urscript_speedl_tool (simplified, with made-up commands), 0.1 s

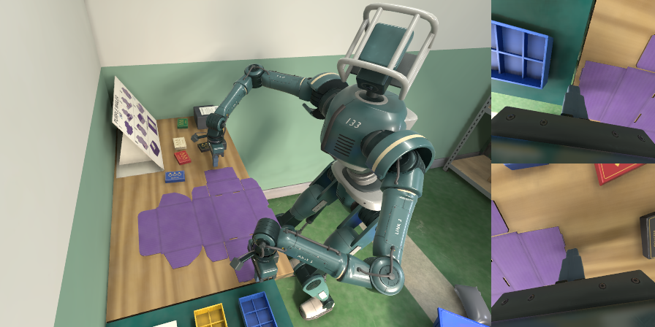R -86 807 982, -1 100 -2, -32 1 95, 0. L 86 806 455, -1 100 -1, -31 0 95, 0. Base. Camera 832, 4 63 77, 100 -6 0

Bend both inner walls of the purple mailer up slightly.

right: speedl(in_tool([-0.007, 0.007, 0.060, 0.00, 0.00, 0.00]), a=5)
right: rq_move(255)
left: speedl(in_tool([-0.007, -0.006, 0.061, 0.00, 0.00, 0.00]), a=5)
left: rq_move(255)
set_base([0.000, 0.000, 0.00])
